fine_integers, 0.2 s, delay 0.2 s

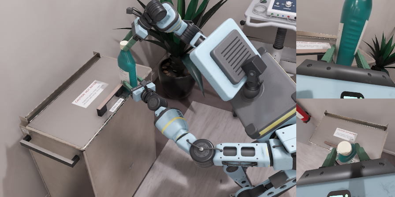R 633 -358 1092, 69 -7 -72, -9 -100 1, 58. L 626 -333 906, 43 -90 5, -90 -43 1, 59. Camera 731 914 1858, -11 -75 -65, -98 18 -5
63282,-35756,109227,28774,-1216,11484,5795,62631,-33319,90597,14894,-9289,15547,5939

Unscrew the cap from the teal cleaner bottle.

63394,-35630,109288,25615,-8731,10183,5794,62635,-33265,90611,14851,-9279,15586,4970
